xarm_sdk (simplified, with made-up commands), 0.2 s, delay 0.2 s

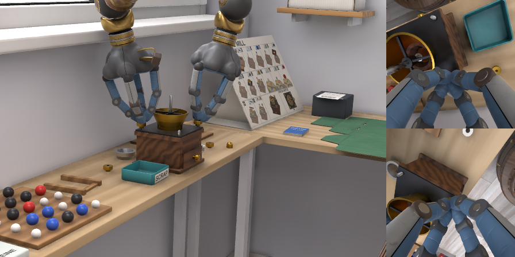R 501 29 130, 21 17 -96, -88 46 -11, 0, tips 0 -11 181, 13 -3 182, 4 9 181, -8 1 179. L 623 124 129, -20 -16 -97, -33 94 -8, 4, tips 0 12 178, 10 1 178, 2 -12 180, -7 -1 177. Camera 6 1529 461, 32 -92 -23, -94 -33 4
right.set_servo_cartesian([500.7, 28.7, 130.2, -173.4, 14.5, -115.8])
right.set_gripper_position(1)
right.move_thumb(0.0, -11.0, 181.4)
right.move_index(12.5, -2.9, 181.8)
right.move_middle(4.1, 8.9, 180.9)
right.move_ring(-7.8, 0.9, 179.0)
left.set_servo_cartesian([622.8, 124.1, 128.8, -175.1, -14.1, -162.0])
left.set_gripper_position(15)
left.move_thumb(0.0, 11.6, 178.4)
left.move_index(10.3, 0.9, 178.4)
left.move_middle(2.2, -11.5, 179.6)
left.move_ring(-6.7, -0.8, 176.5)

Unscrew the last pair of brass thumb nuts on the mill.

right.set_servo_cartesian([506.3, 32.1, 139.1, -179.2, 16.1, -139.1])
right.set_gripper_position(0)
right.move_thumb(0.0, 2.9, 173.0)
right.move_index(-7.7, -0.1, 169.5)
right.move_middle(0.1, -8.7, 170.1)
right.move_ring(6.2, 0.0, 170.0)
left.set_servo_cartesian([622.5, 124.3, 138.4, -173.8, -14.0, -166.1])
left.set_gripper_position(0)
left.move_thumb(0.0, 1.7, 172.5)
left.move_index(-5.2, 0.0, 168.9)
left.move_middle(0.2, 6.4, 169.0)
left.move_ring(4.8, 0.2, 169.3)
